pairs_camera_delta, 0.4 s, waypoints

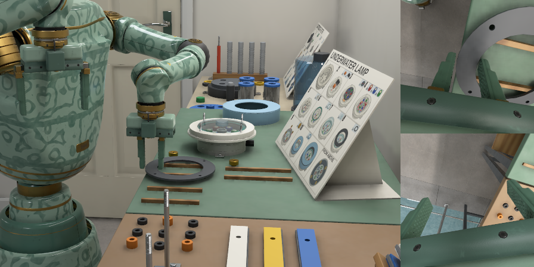R -289 -55 1191, -1 96 28, 91 -10 40, 110. L -118 72 1460, -1 96 28, 100 3 -9, 34. Base. Camera 1319, 0 -96 -28

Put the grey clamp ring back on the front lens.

R: position x=+0 y=+0 z=+0 | L: position x=+0 y=-8 z=-3 grip=-18 | base forward=+0 left=+0 turn_left=+0.0
